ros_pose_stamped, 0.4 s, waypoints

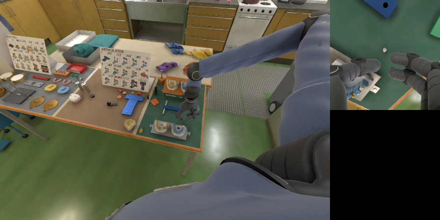R 558 -341 37, 0 1 -100, -3 -100 -1, 16, tips 0 -20 159, 15 18 160, -15 18 160. Base. Head -20 52. Camera 125 -33 783, 58 -21 -79, -34 -94 0
pose: {position: {x: 0.5576, y: -0.3410, z: 0.0372}, orientation: {x: -1.000, y: 0.015, z: -0.001, w: 0.004}}
gripper: {position: 0.0157}
thumb: {thumb_x: 0.0000, thumb_y: -0.0199, thumb_z: 0.1588}
index: {index_x: 0.0152, index_y: 0.0182, index_z: 0.1601}
middle: {middle_x: -0.0152, middle_y: 0.0182, middle_z: 0.1603}
base: {forward: 0.0000, left: 0.0000, turn_left: 0.000}
head: {pan: -0.349, tilt: 0.907}

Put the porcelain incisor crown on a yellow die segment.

pose: {position: {x: 0.5822, y: -0.3405, z: 0.0021}, orientation: {x: -1.000, y: 0.020, z: 0.000, w: 0.005}}
gripper: {position: 0.0152}
thumb: {thumb_x: 0.0000, thumb_y: -0.0192, thumb_z: 0.1583}
index: {index_x: 0.0152, index_y: 0.0181, index_z: 0.1596}
middle: {middle_x: -0.0152, middle_y: 0.0181, middle_z: 0.1604}
